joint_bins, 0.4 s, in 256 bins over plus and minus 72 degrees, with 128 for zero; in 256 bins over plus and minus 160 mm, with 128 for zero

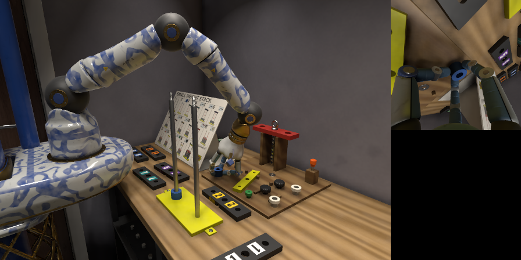R joints 31 56 6 87 16 57 -146, 494 -128 37, -13 43 -89, -28 85 45, 29, tips 0 -20 132, 22 9 151, -22 10 151. Torso joints 579. Base. Camera -6 -786 431, 50 82 -28, 85 -53 -3

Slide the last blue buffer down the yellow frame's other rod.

132 106 125 139 133 139 132 27 128 128 128 128 128 128 129 129 128 128 128 128 128
